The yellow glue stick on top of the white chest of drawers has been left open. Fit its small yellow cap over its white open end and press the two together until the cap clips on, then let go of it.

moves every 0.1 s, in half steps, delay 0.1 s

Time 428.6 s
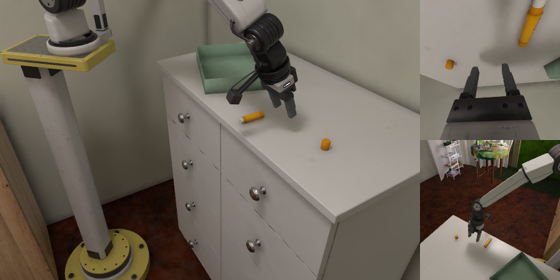C535 R539599416533593517453500588042

R410480527
R419506528
R438528524
R466538515
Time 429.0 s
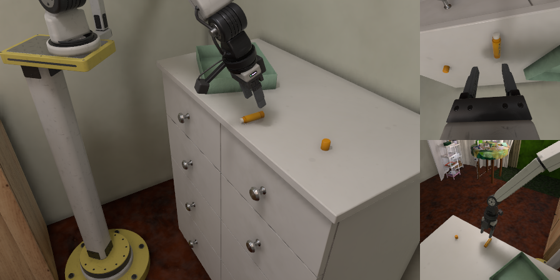C535 R523597422533593517453500588042

R487534509
R498522504
hold
hold
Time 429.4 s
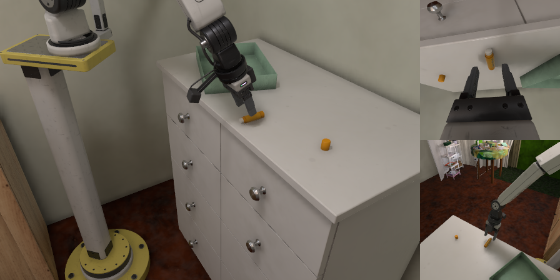C535 R520603423533593517453500588042

R500500500
hold
R502508501500502500492
R503524503
R505534504
R505532503
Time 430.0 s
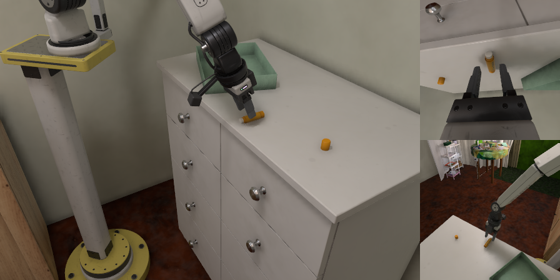C535 R520606424533593517453500588034

R504524502
R504516502
R502510501
hold
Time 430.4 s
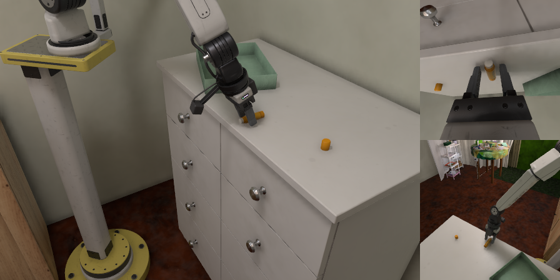C535 R521611424533593517453500588034

R500500500
R500500500500500500466
hold
hold
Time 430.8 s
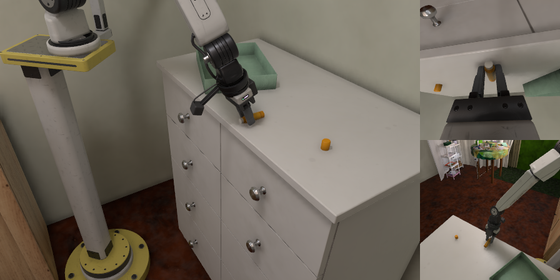C535 R521611424533593517453500588019

hold
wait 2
R500472500502502501500
R500446500504504502500
R500438500511512510500
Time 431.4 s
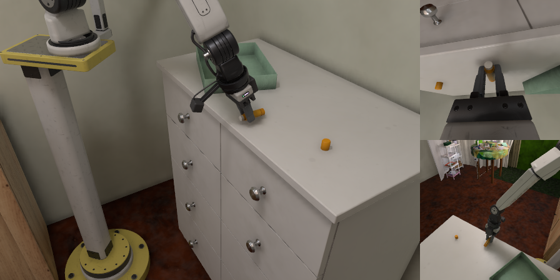C535 R521607424533593518454500589016

R499448502517522515500
R500460500520526518500
R500472500522528519500
R500478500523528517500
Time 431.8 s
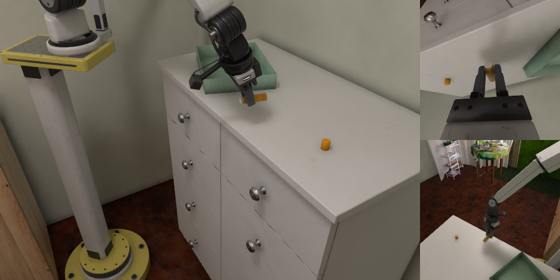C535 R521597424526593524469484594016

R499482502523528517500
R500486500522526519500
R502488501522526519500
R502488501521528516500
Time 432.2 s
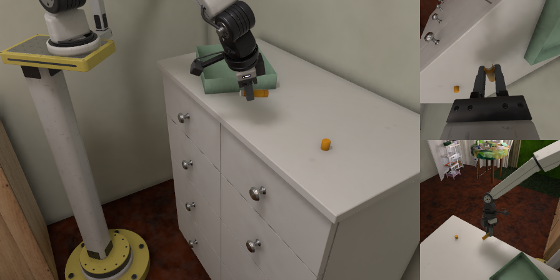C535 R521593424520592535491466594016

R502490501521528516500
R501492503522528519500
R502494501522526519500
R500494500521526516500
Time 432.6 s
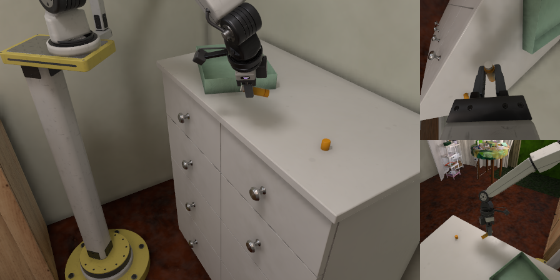C535 R521591425516588545515453587016

R500496500521528516500
R502496501520528518500
R501498503522528519500
R501498503522526519500
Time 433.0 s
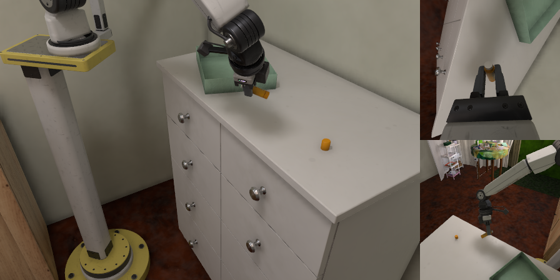C535 R521591425515582555538444574016

R502498501523526517500
R502500501521528516500
R502502501520528518500
R502502501520528518500
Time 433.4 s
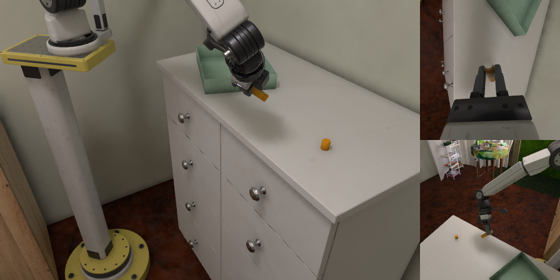C535 R522590425517575564558440555016

R502502501523528517500
R502502501523528517500
R502504501522526519500
R502504501520526518500
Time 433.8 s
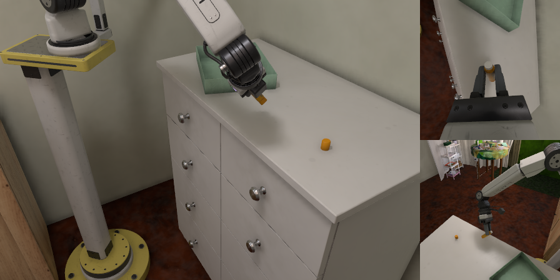C535 R522591425521567571573441535016

R502504501521528516500
R500504500521528516500
R500504500522528519500
R502504501522526519500
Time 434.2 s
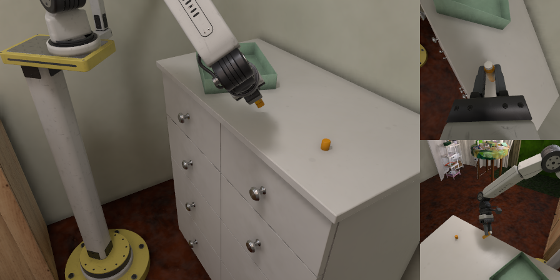C535 R522592425528558576586449507016

R502506501520526518500
R502508501520528518500
R500508500521528516500
R500506500523528517500
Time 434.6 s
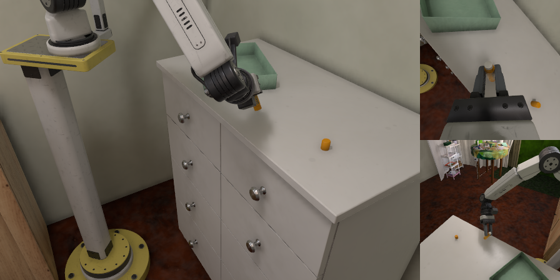C535 R523593426536550578591462483016

R502508501522528519500
R502508501520528518500
R500510500521528516500
R500510500521526516500
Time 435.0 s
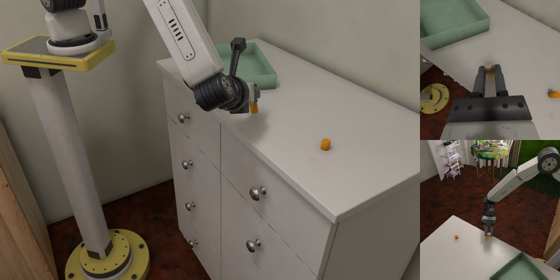C535 R523595426546543577589478459016

R500512500520526518500
R502512501519524516500
R500516500516520514500
R500520500509512509500
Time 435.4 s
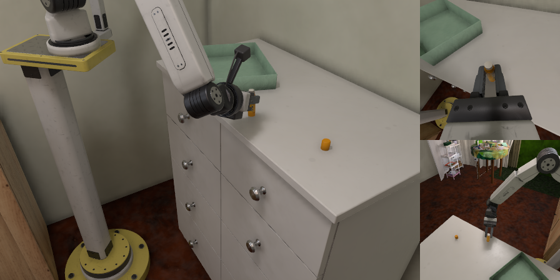C535 R523597426554539575582493444016

R500522500505506504500
R500514500
R500506500
hold
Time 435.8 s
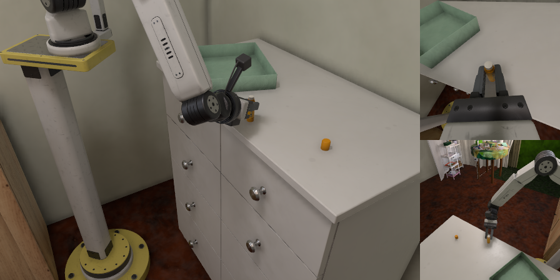C535 R523601426557538573579500439016

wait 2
R500502500
R500504500
R500504500
R500504500500502500526
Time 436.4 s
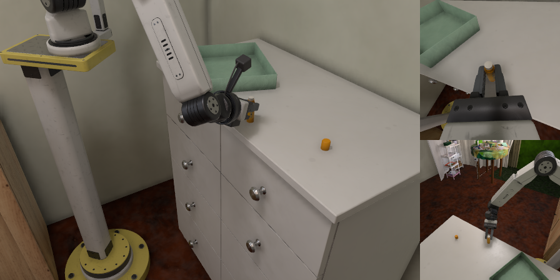C535 R523601426557538573579500439016

hold
hold
hold
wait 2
R494476489
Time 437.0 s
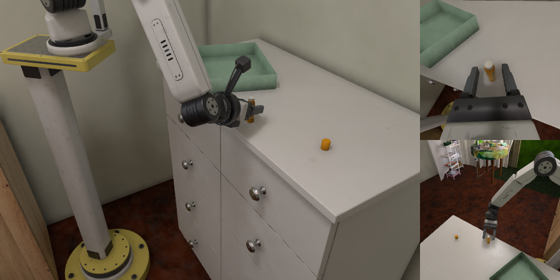C535 R523602426558538573578500438042

R487448476
R491428456499504502500
R507426442496508505500
R537446429492514507500
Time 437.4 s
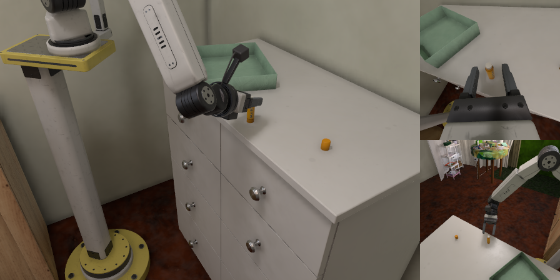C535 R521593421558538572578500437042

R567476423491518509500
R585504427491520509500
R591520432492518507500
R589534440492516507500
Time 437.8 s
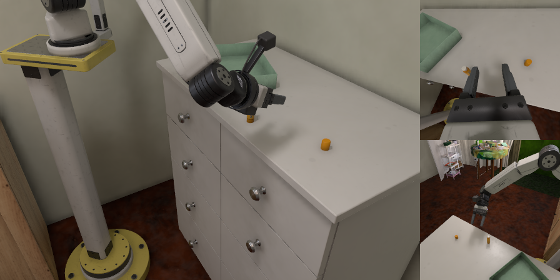C535 R533586406563546562570501429042

R585544449493514506500
R572550463496514505500
R557552476496512505500
R540548490
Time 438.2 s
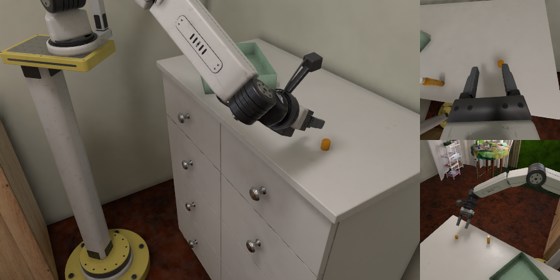C535 R550594395567551554562500422042

R525540498
R513524501
hold
hold
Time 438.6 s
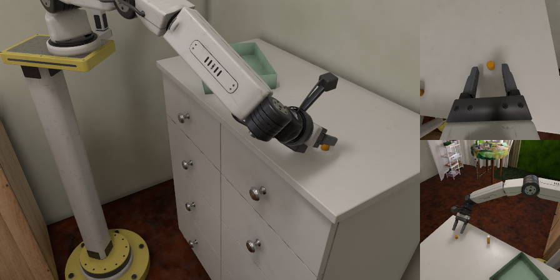C535 R556602394568553551560500420042

hold
R506514505500500500492
R512528512
R514532513
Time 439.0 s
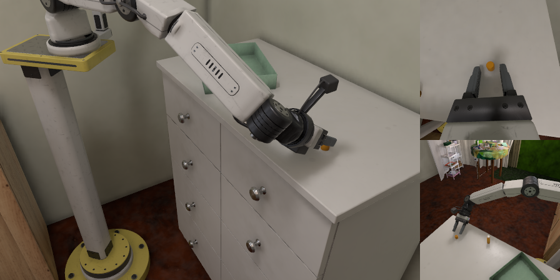C535 R557604395568553551560500420034

R511526510
R508518506
R505512504
R502506501
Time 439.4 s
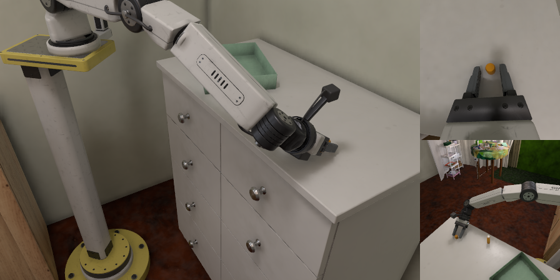C535 R559609396568553551560500420034

hold
hold
R500500500500500500466
hold
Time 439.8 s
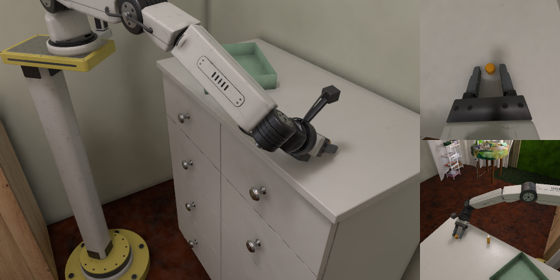C535 R559609397568553551560500420033

hold
hold
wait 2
R500478500
R499454502
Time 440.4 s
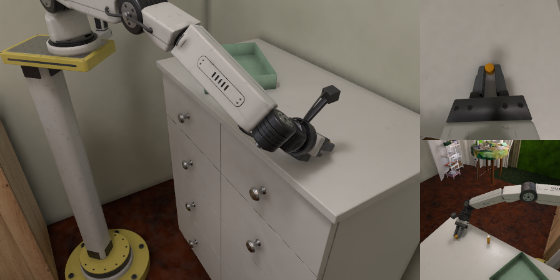C535 R559609397568553551560500420017

R496428505500498500500
R486420511500492500500
R469424523500486500500
R450442536500482500500
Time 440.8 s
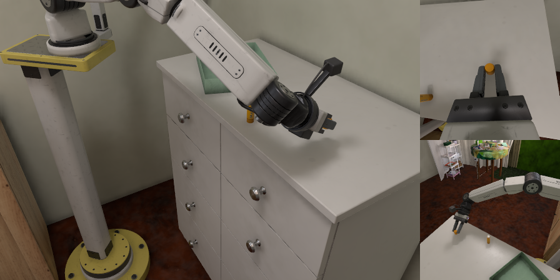C535 R558597398567553552562500421017

R437462550500482500500
R430478556500484500500
R427490559500486500500
R425498558500486500500
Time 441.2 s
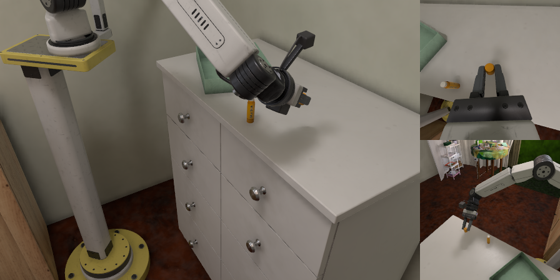C535 R544587409560553560571499430017

R425506558502486501500
R428510555502488501500
R438512548500490500500
R451514539
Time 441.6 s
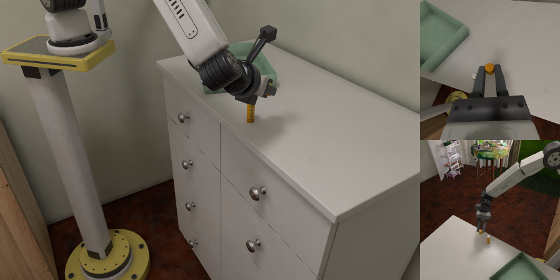C535 R529588420554553566577500436017

R466516526499496502500
R479516517
R490512508
hold
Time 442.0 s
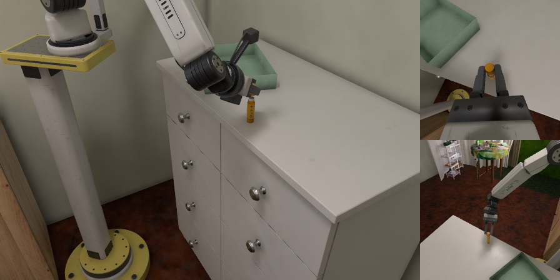C535 R522591425552553567579500438017

hold
hold
R501504498
R502506496
R501510498
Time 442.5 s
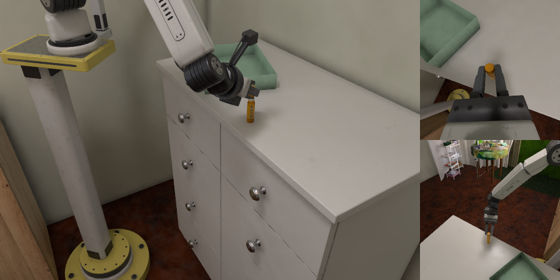C535 R522592425552553567579500438017

R500514500
R500516500
R500516500
R500516500
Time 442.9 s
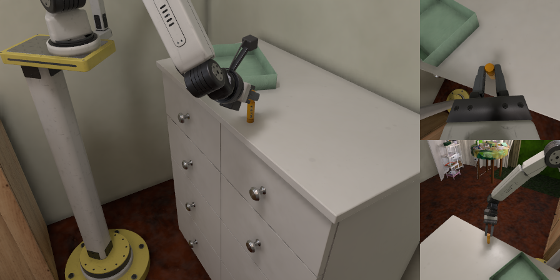C535 R522595425552553567579500438017

R500514500
R499514502
R499516502
hold
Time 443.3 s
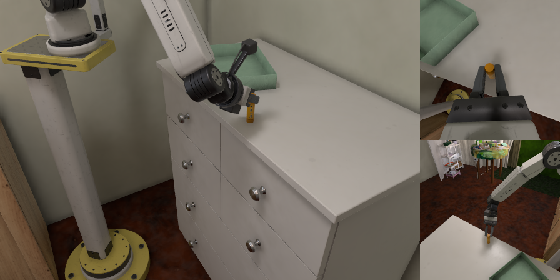C535 R522596425553552567579500438017

hold
R499506502
R499498502
R500490500
R500482500
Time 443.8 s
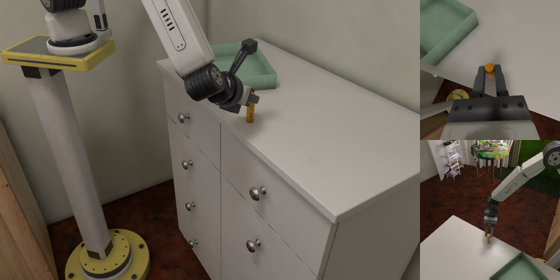C535 R522596425552553567579500438017

R500486500
hold
hold
R498494499495494496500
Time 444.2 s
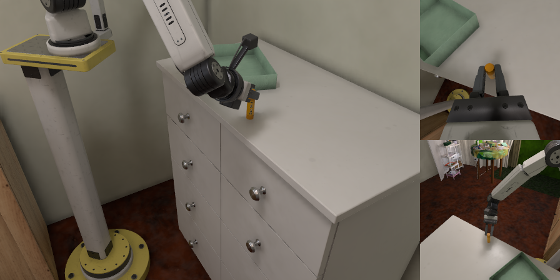C535 R522594425552553567579500438017

R498490499489486490500
R498490499483478485500
R498492499480474482500
R496494498480472482500
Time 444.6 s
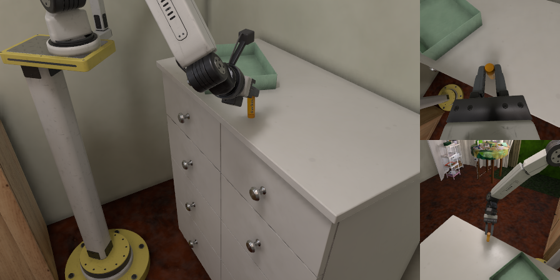C535 R522592425549556567585489448017

R496496498480472482500
R496498498478472481500
R496498498478472481500
R496500498477472483500
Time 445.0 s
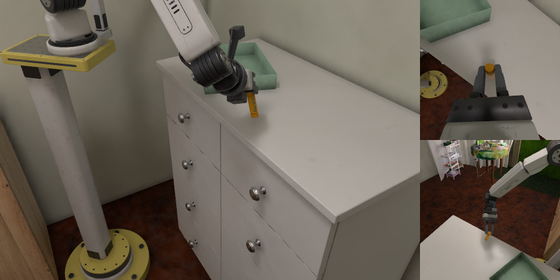C535 R521592425543560568590470469017

R496500498477472483500
R495500497478472481500
R495500497478472481500
R495502497478472481500
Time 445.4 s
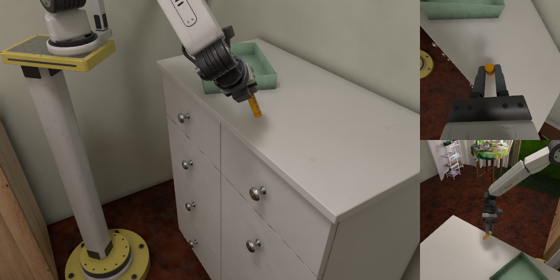C535 R520592424537565566589455494017

R495504497479472484500
R495504497479472484500
R496504498478472481500
R496504500478472481500
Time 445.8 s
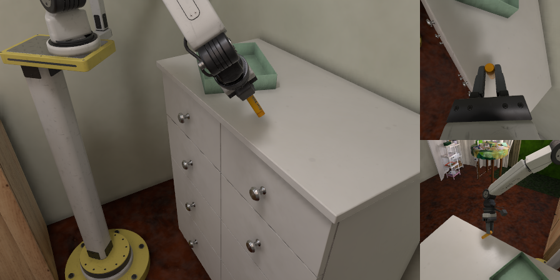C535 R519592424533571562581445520017

R496504498478472481500
R495506497478472481500
R495508497477472483500
R496508498477472483500
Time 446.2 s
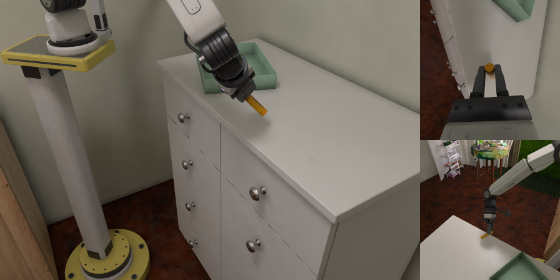C535 R518593423531576557566440544017

R496506498478472481500
R496508498480472482500
R496508498480472482500
R496510498478472481500
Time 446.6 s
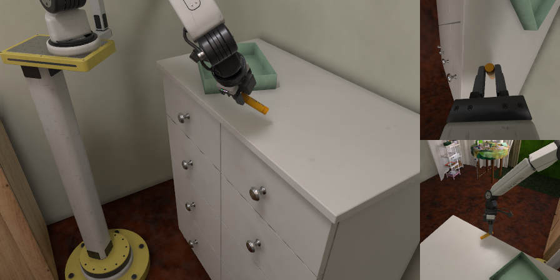C535 R518595423530581551547441565017

R496510498478472481500
R496512498477474483500
R496510498477474483500
R496510498478472481500
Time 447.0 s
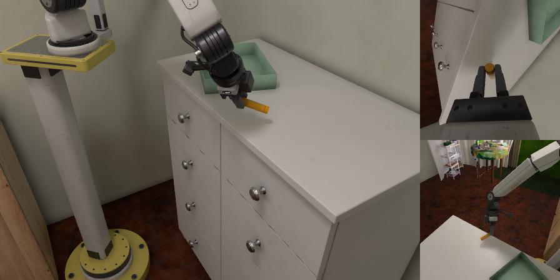C535 R517597423532584543525448582017

R498512499478472481500
R498514499478472481500
R498512499477472483500
R497512497477472483500
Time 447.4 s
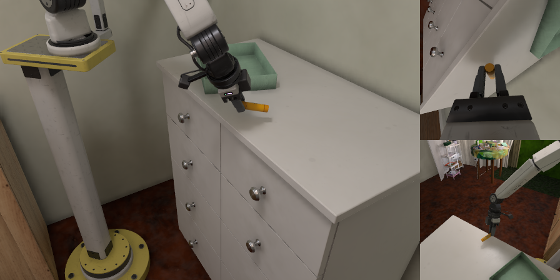C535 R516600422535586537501461592017

R499512497480472482500
R498514499480472482500
R498514499478472481500
R500514500478472481500
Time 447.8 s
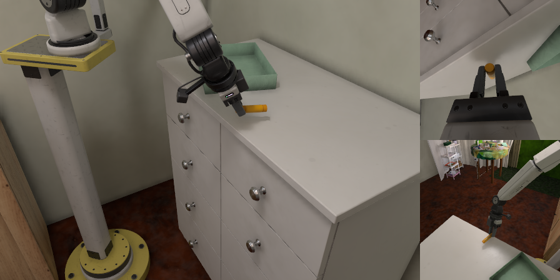C535 R516602422539586532480474595017

R500514500478472481500
R500514500481476484500
R498516499484480488500
R498524499489486490500
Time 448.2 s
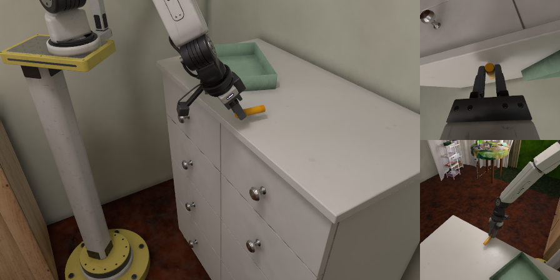C535 R516605422545585526459494591017

R500530500492492494500
R500522500497496497500
R500508500500498500525
R500502500500500500500
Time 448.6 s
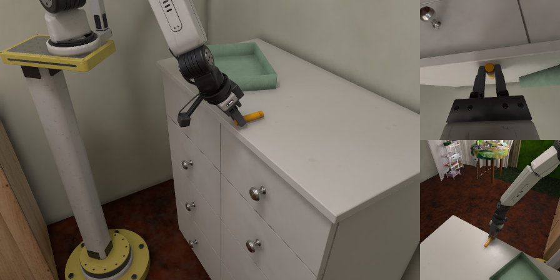C535 R516610422547585525453500588017

R500502500
hold
hold
hold
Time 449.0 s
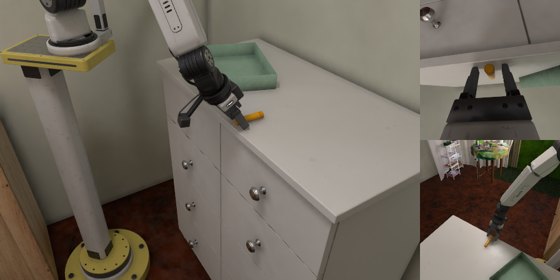C535 R516610422547585525453500588042

hold
hold
R495478497499500502526
R489456495498500504500
R483436490496500509500
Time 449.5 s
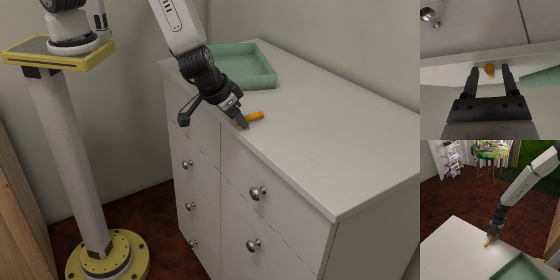C535 R515609422547585525453500588046

R479424488492500516500
R475416486489500519500
R475418486490500517500
R479430488494500513500
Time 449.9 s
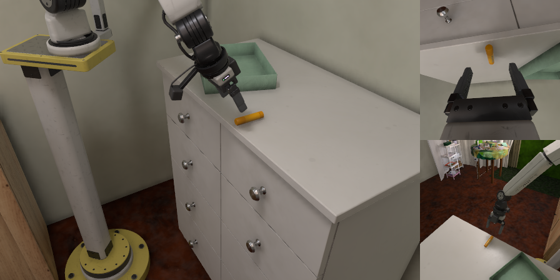C535 R511594419538590520453500588068

R484446492496500509500
R491470496
R498490499
hold
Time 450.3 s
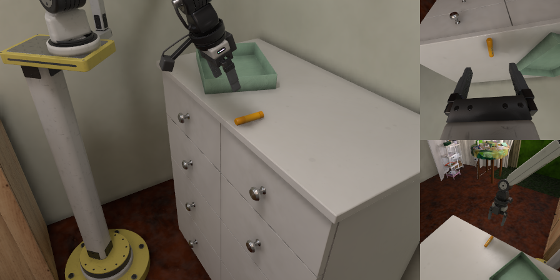C535 R508582418532593516453500588068

hold
hold
hold
hold
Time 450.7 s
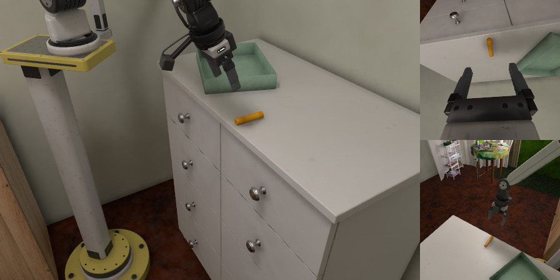C535 R508582418532593517453500588068

hold
hold
hold
